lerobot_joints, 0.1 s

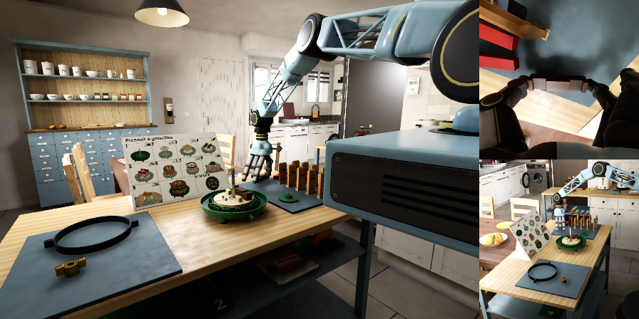R joints 25 69 11 60 -13 53 -121, 878 -293 50, 0 0 -100, -30 95 0, 102, tips 0 -66 176, 30 114 165, 0 60 178, -30 112 167. Torso joints 611. Camera 8 475 360, 79 -58 -19, -59 -81 -2
{"j1.pos": 25.3, "j2.pos": 68.6, "j3.pos": 11.5, "j4.pos": 60.0, "j5.pos": -13.4, "j6.pos": 52.5, "j7.pos": -120.5, "grip.pos": 67, "thumb_x.pos": 0.0, "thumb_y.pos": -66.3, "thumb_z.pos": 175.7, "index_x.pos": 30.3, "index_y.pos": 113.6, "index_z.pos": 165.5, "middle_x.pos": 0.0, "middle_y.pos": 59.5, "middle_z.pos": 177.8, "ring_x.pos": -30.3, "ring_y.pos": 112.1, "ring_z.pos": 167.3, "t1.pos": 610.7}

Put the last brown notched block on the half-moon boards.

{"j1.pos": 25.3, "j2.pos": 65.6, "j3.pos": 12.1, "j4.pos": 63.3, "j5.pos": -13.9, "j6.pos": 52.3, "j7.pos": -121.8, "grip.pos": 57, "thumb_x.pos": 0.0, "thumb_y.pos": -28.2, "thumb_z.pos": 171.9, "index_x.pos": 30.3, "index_y.pos": 105.6, "index_z.pos": 170.5, "middle_x.pos": 0.0, "middle_y.pos": 4.3, "middle_z.pos": 164.9, "ring_x.pos": -30.3, "ring_y.pos": 105.1, "ring_z.pos": 172.3, "t1.pos": 610.9}
